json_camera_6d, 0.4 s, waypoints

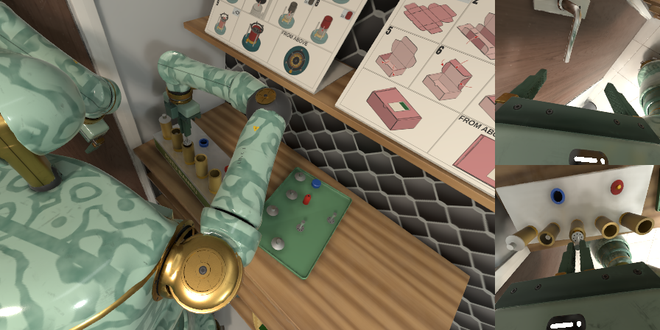R -194 -107 798, -7 65 75, 72 56 -41, 10. L -456 -91 673, -68 27 68, 55 81 23, 110. Base. Camera 772, 8 -64 -76
{"right": {"position": [-0.194, -0.107, 0.798], "rotation": [0.694, -0.510, 0.508, 0.716, 0.561, -0.414], "gripper": 0.010}, "left": {"position": [-0.456, -0.091, 0.673], "rotation": [0.489, -0.530, 0.693, 0.546, 0.805, 0.231], "gripper": 0.110}, "base": [0.000, 0.000, 0.000]}

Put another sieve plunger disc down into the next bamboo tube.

{"right": {"position": [-0.194, -0.104, 0.801], "rotation": [0.693, -0.511, 0.508, 0.717, 0.562, -0.413], "gripper": 0.000}, "left": {"position": [-0.456, -0.090, 0.672], "rotation": [0.489, -0.530, 0.693, 0.546, 0.805, 0.231], "gripper": 0.110}, "base": [0.000, 0.000, 0.000]}
